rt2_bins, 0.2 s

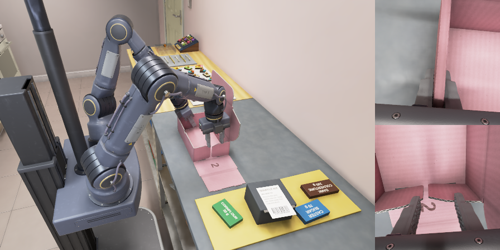R 484 -100 83, 10 0 -99, 99 1 10, 45. L 470 134 28, 44 0 -90, -1 -100 0, 9. Base. Camera 135 -818 708, 25 79 -56, 95 -31 0

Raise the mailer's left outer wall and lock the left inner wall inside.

0 128 128 128 128 128 128 150 127 128 122 128 128 128 241 128 128 128
